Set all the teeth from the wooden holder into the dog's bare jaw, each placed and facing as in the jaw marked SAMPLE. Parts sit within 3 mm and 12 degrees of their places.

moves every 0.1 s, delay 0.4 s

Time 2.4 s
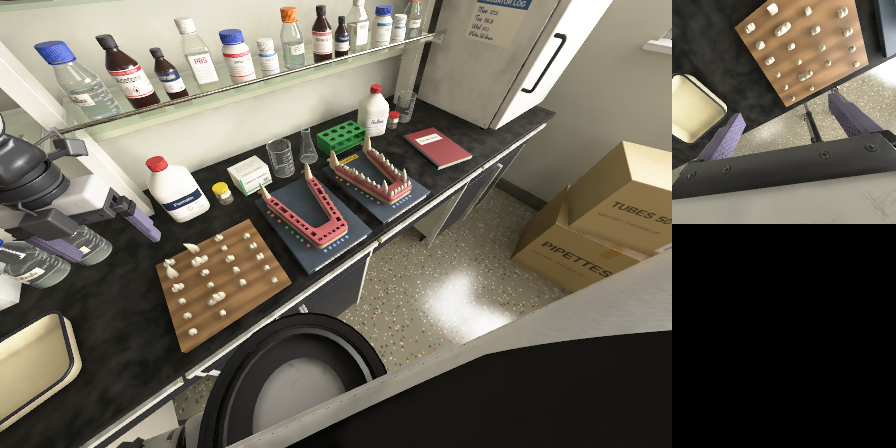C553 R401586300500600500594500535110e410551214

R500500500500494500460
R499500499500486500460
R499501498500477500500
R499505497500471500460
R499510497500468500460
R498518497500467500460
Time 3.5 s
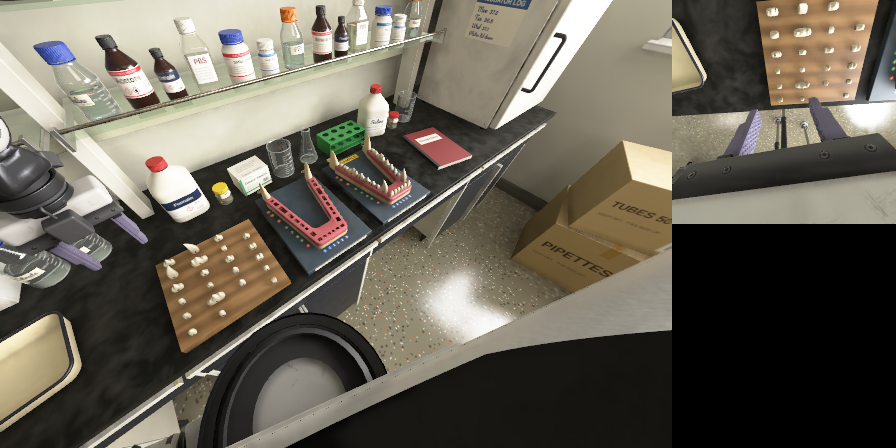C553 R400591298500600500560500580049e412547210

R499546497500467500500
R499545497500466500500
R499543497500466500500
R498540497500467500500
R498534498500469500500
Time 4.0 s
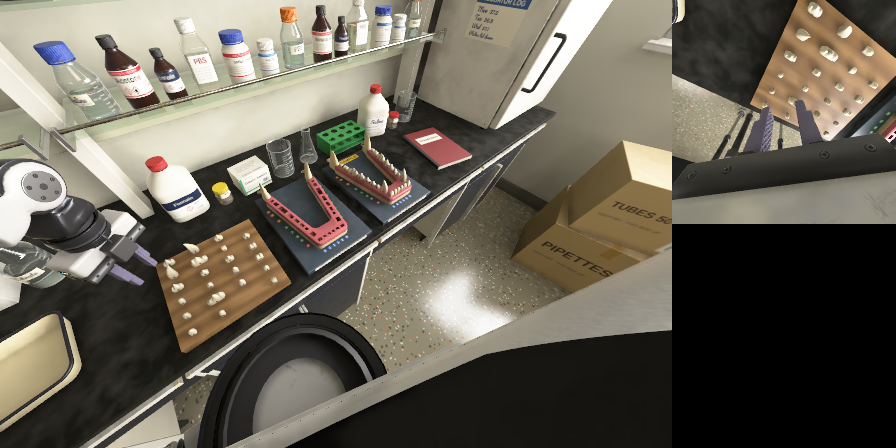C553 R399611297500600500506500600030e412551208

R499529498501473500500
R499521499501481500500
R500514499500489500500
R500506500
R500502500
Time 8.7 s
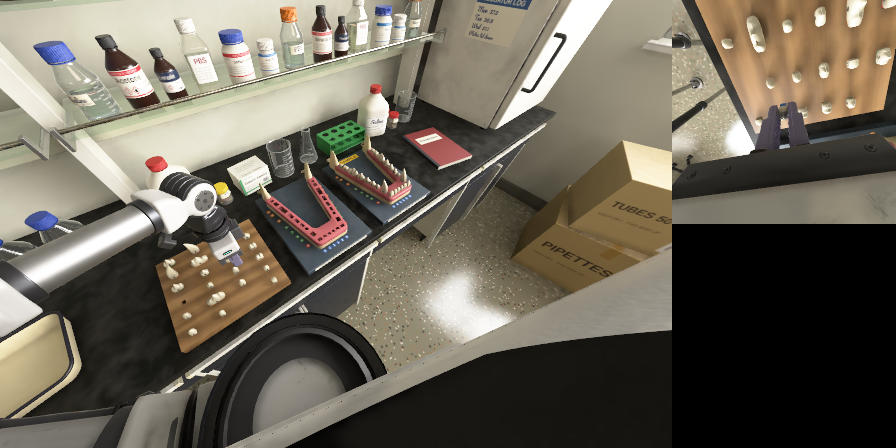C553 R439628319500600499439500579012e404548242

R561500532e514520568
R560501531500500499500e520516565
R557500530
R548501525
R535502519
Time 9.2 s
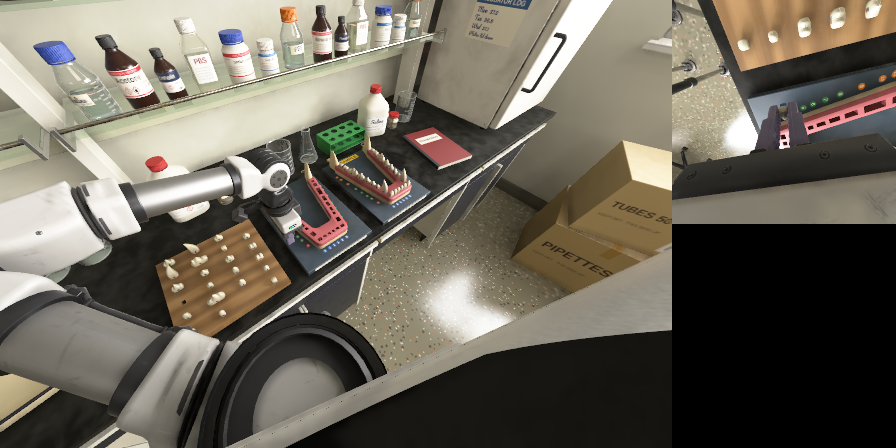C553 R472629337500600499439500579012e409551277

R519504510
R508504504
hold
hold
hold
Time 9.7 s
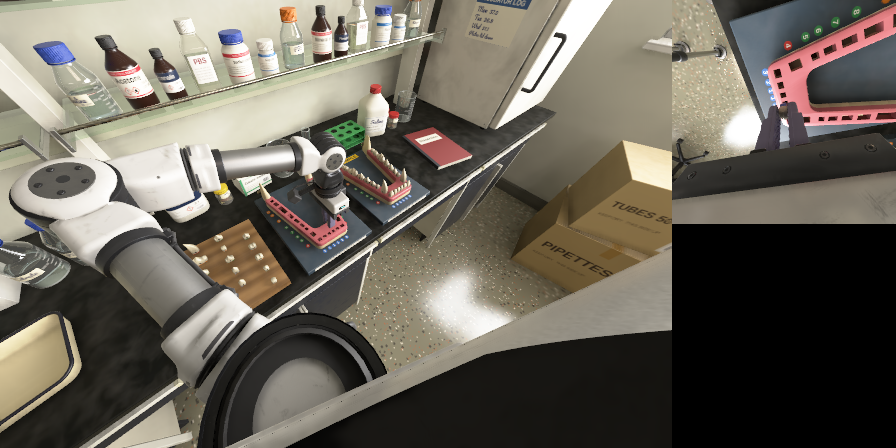C553 R492629348500600499439501579012e420553299

hold
R499509500
R498517500
R498519499
R499514499
R500510500
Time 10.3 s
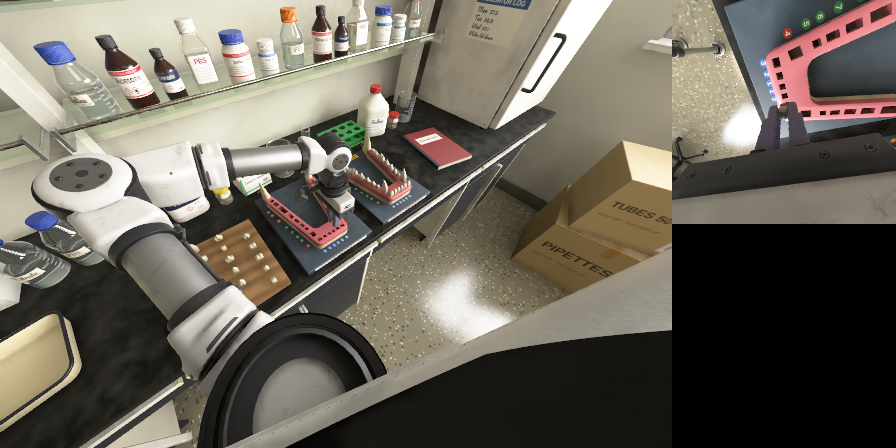C553 R493631349500600500439501579012e420554300

R500508500
R500507500
R500507500
R500506500
R500504500
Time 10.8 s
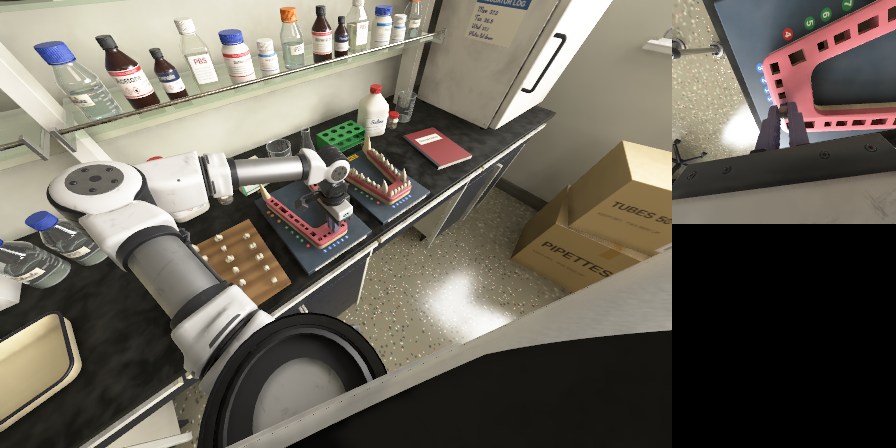C553 R493638349500600499439501579012e420557300

R500502500
hold
hold
R500500500500499500518
hold
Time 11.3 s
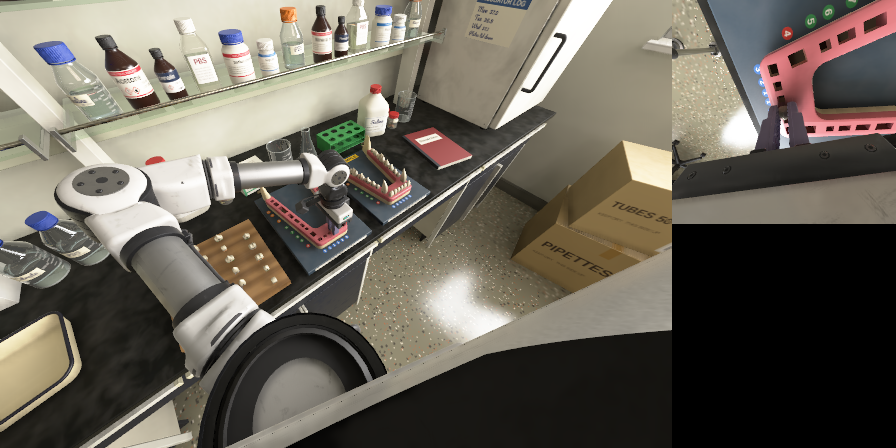C553 R493640349500600500439501579012e420558301

hold
hold
hold
hold
hold
hold
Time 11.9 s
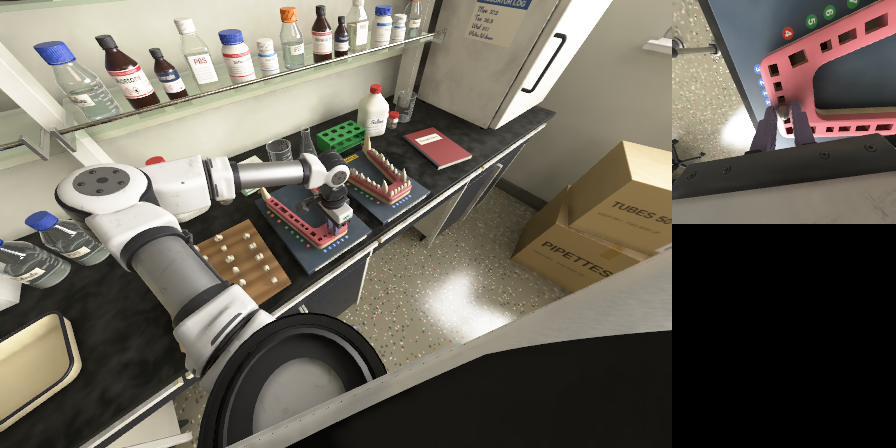C553 R493640349500600500438501579030e420558301

R500493500
R500485500
R500479499
R499480499
R496487496
R490494492
R477499480
R464500469
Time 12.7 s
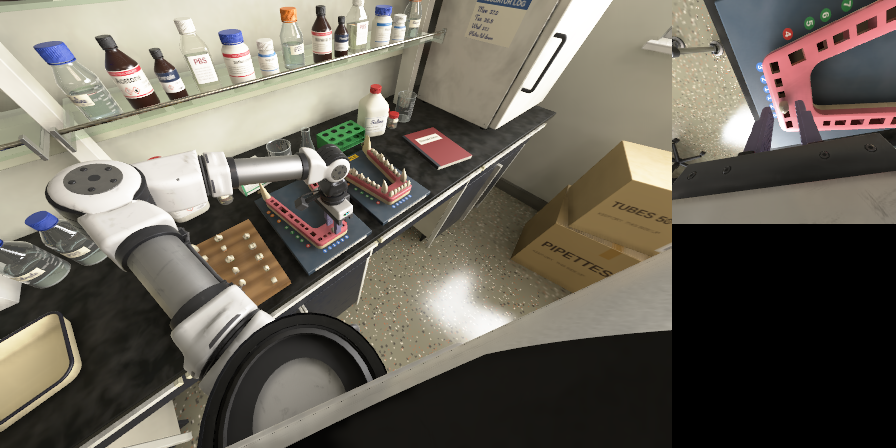C553 R493634348500600500438500579030e420555299

R453500460
R449500457
R447500455
R447501455
R446501455
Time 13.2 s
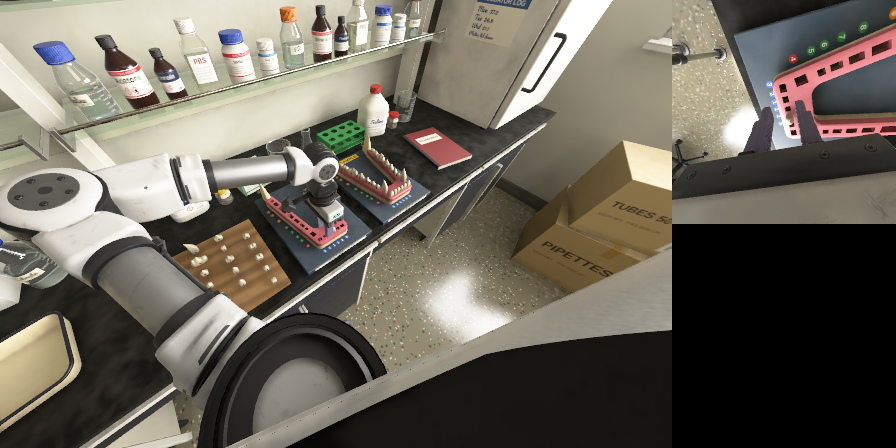C553 R480632337501600500438500579030e411553283

R446500455
R446500454
R447500454
R448503455
R450506457
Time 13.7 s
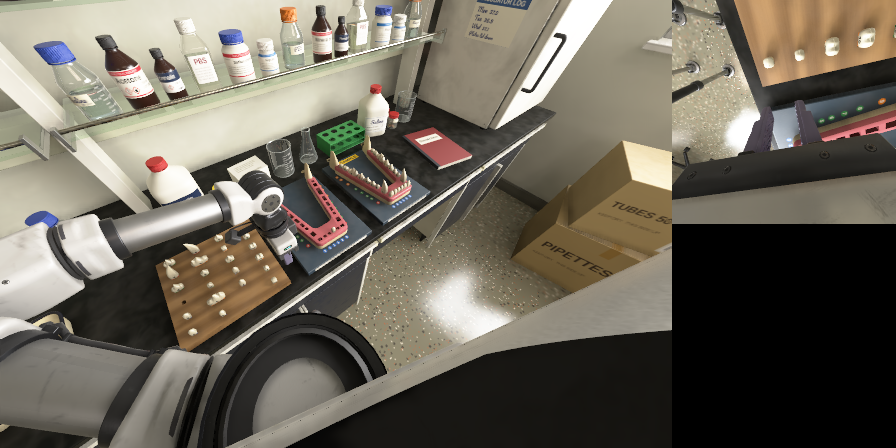C553 R453632314501600500438501579030e403552243

R458512464
R469516474
R483516486500501501500
R493513495
R499507499
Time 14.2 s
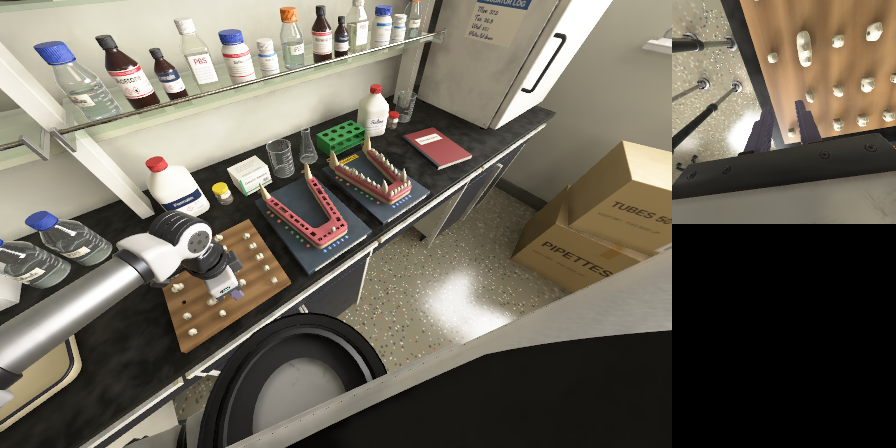C553 R431634294501600500438501579030e412554207

hold
R500500500
hold
hold
R500508500
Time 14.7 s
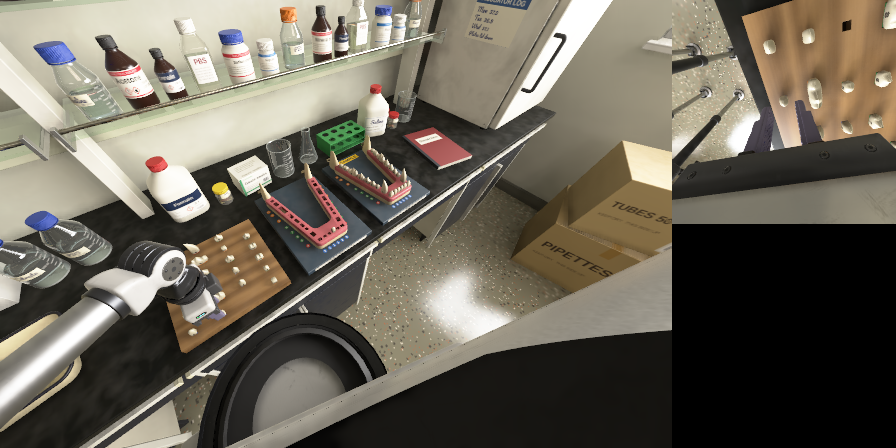C553 R425640289500600500439500579030e413557203

R500515500
R500518500
R500515500
R500511500
R500507500e499508501
R500504500
hold
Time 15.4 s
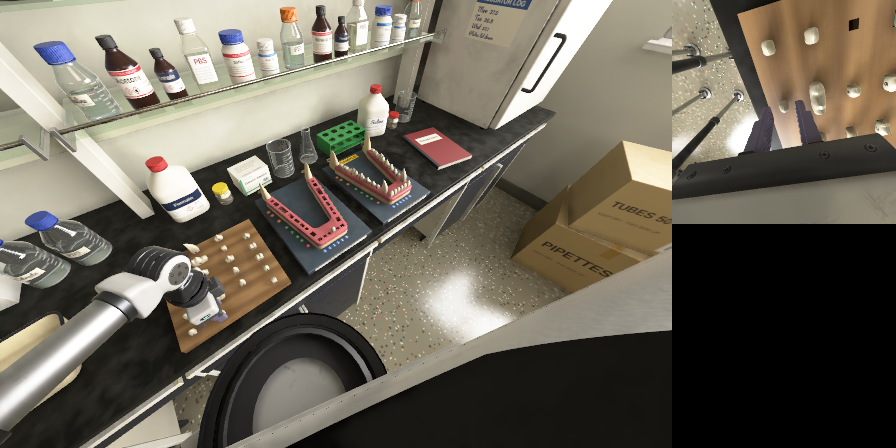C553 R425645289500600500439500579030e412560204

hold
R500500500500499500479
hold
hold
hold
hold
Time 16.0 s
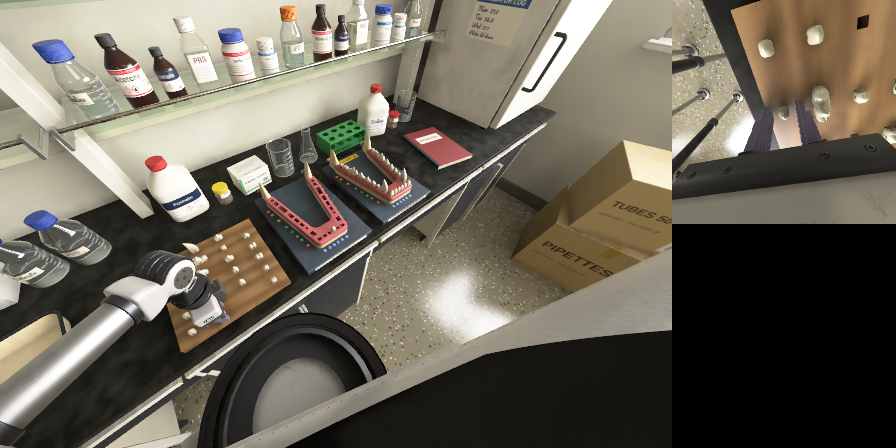C553 R425647289500600500439500579030e411562204

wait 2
R500500500500500500497
R500500500500500500497
R500500500500500500497
R500500500500500500497
R500500500500500500497
R500500500500500500497
R500500500500500500497
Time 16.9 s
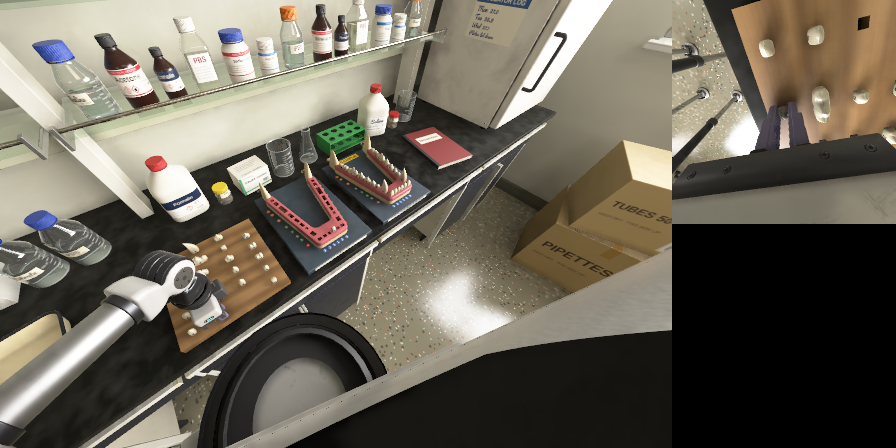C553 R425647289500600500438500579012e411562204

R500500500500500500497
R500500500500500500505
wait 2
R500492500
R500482500
R501470500
R503463502
R512463511
R523469521
R538482533
R548493541
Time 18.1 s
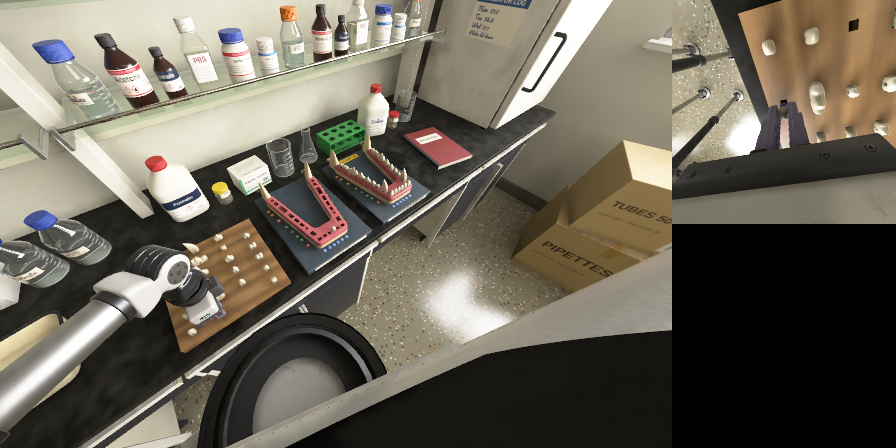C553 R425639289500600500438500579012e413556203

R554499546
R555500548
R555500548
R555500548
R555500547
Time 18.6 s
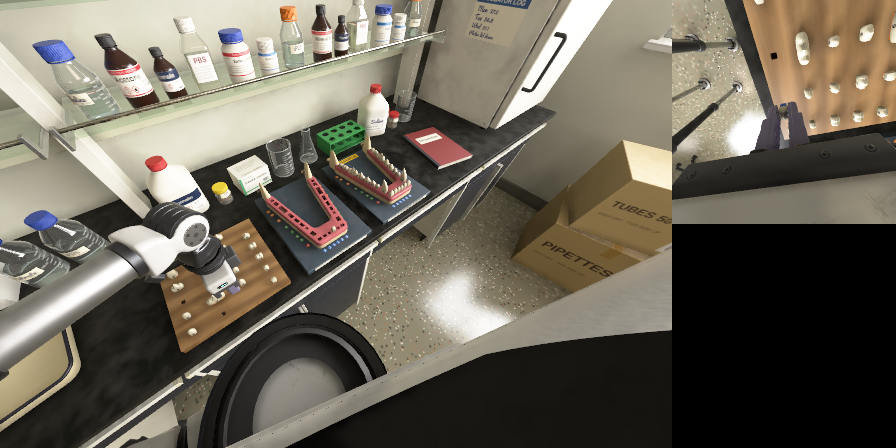C553 R441628303500600499438500579012e406549227

R556500547
R555500547
R553500545
R543501537
R532502527
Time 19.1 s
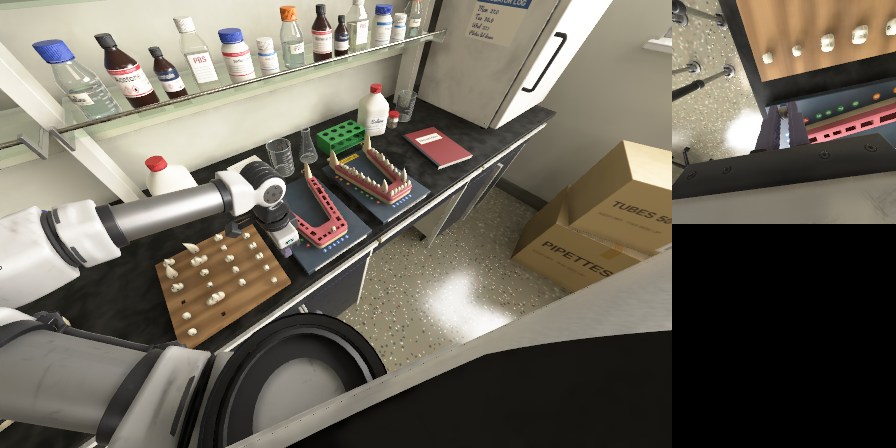C553 R471628329500600499438500579012e408547270

R517503515
R507503506
R500503501
hold
hold
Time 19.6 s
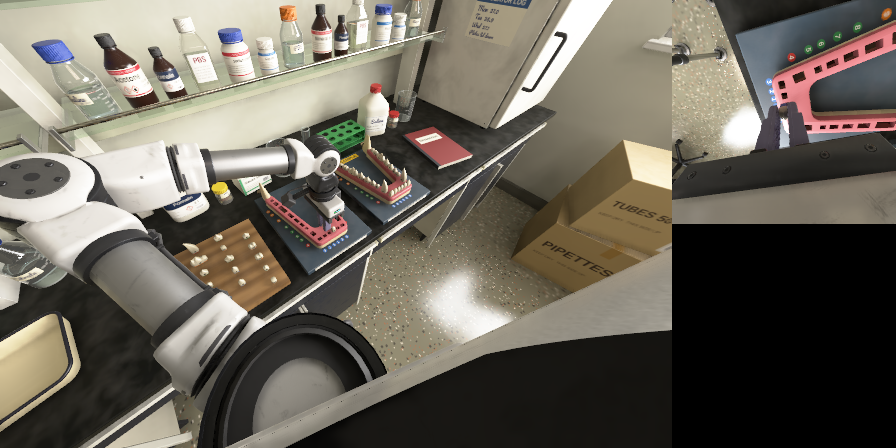C553 R489629346500600500438500579012e419549295

hold
R500508500
R500516500500501500500
R500518500
R500513500
R500509500
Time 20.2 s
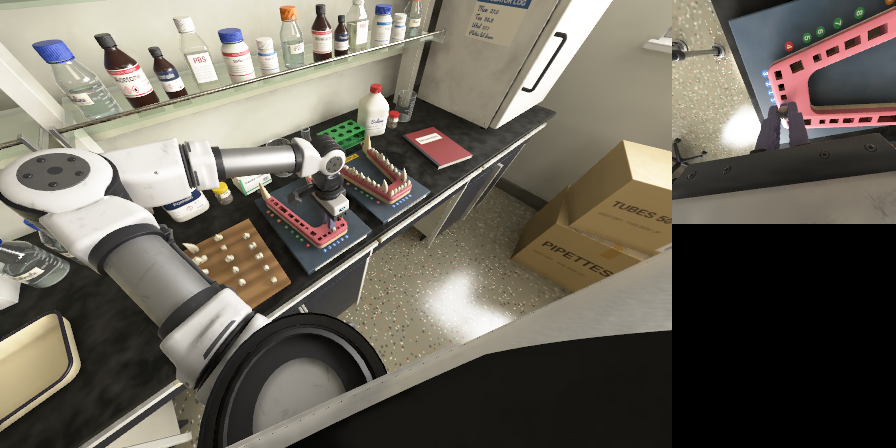C553 R490630346500600500438500579012e419550296

R500508500
R500508500
R500507500
R500506500
R500504500
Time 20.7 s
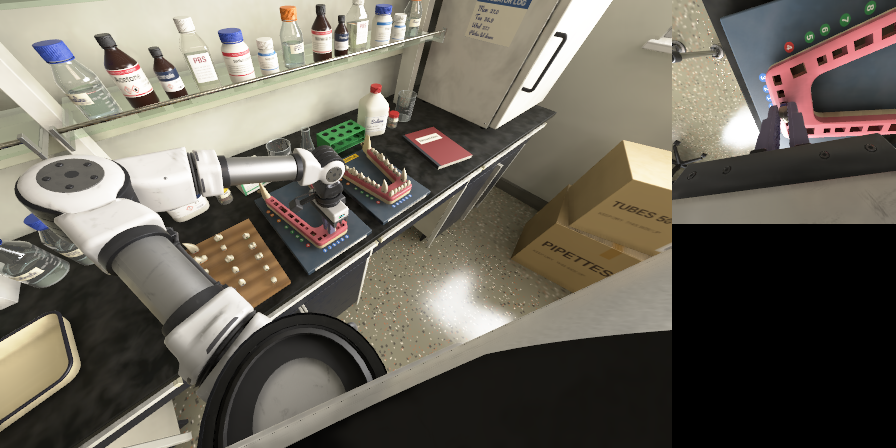C553 R490637346500600500439500579012e419553297

hold
R500501500
hold
hold
R500501500500500500518
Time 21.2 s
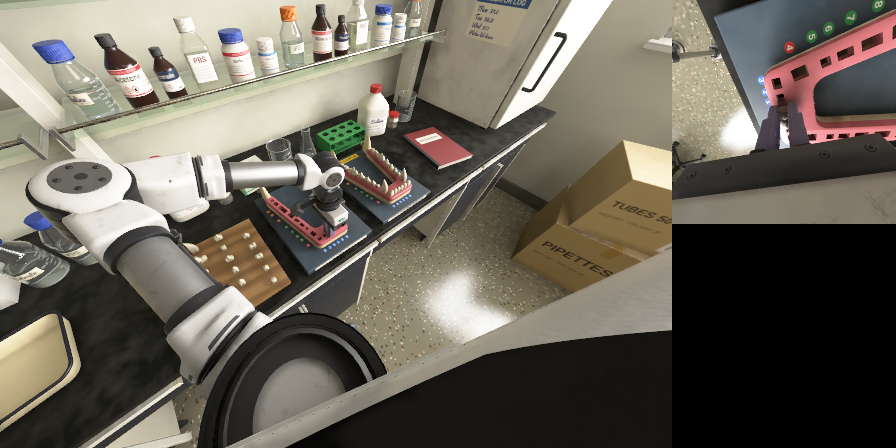C553 R490640346500600500439500579012e419554298

hold
hold
hold
hold
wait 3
R500493500
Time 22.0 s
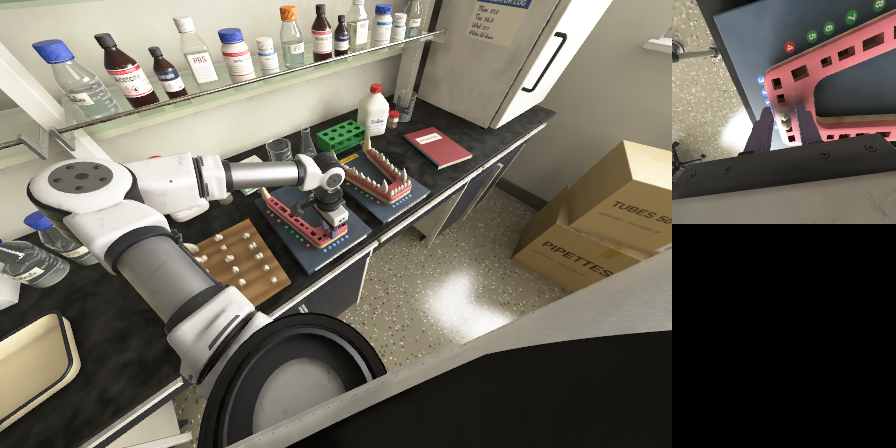C553 R490640346500600500439500579030e419554298

R500486500
R500481500
R499482499
R496488497
R490495491
R477499480e482501473
R463500469e474500455
R453500461
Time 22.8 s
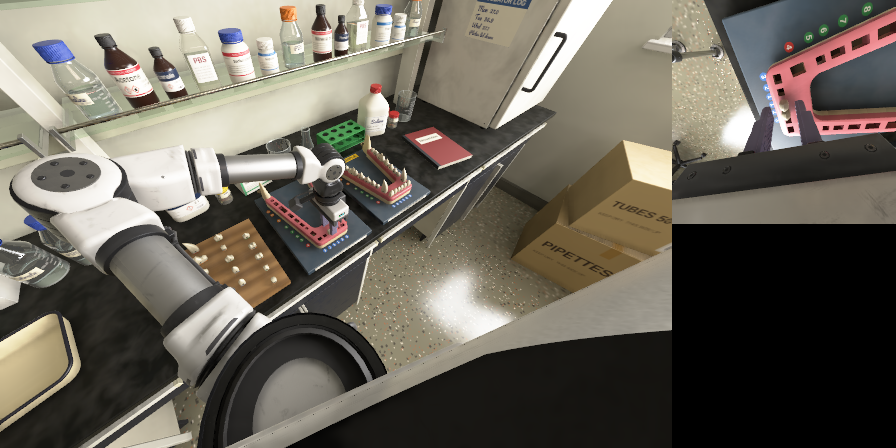C553 R489633346500600500439500579030e419550295

R448501457
R446500455
R446500455
R446500455
R446501455
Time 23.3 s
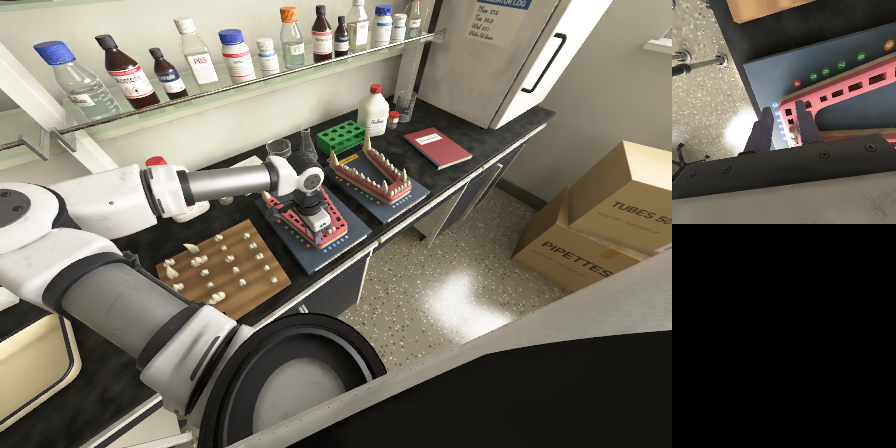C553 R474633333500600500439500579030e407550272

R446501455
R447500455
R447500455
R446500454
R446503455
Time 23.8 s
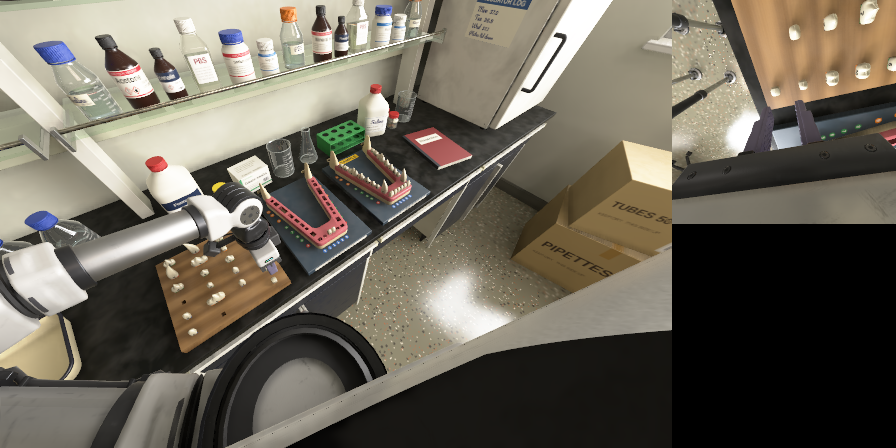C553 R447633310500600501439500579030e405550230

R449507457
R458513465
R469517474
R483517486
R493514494
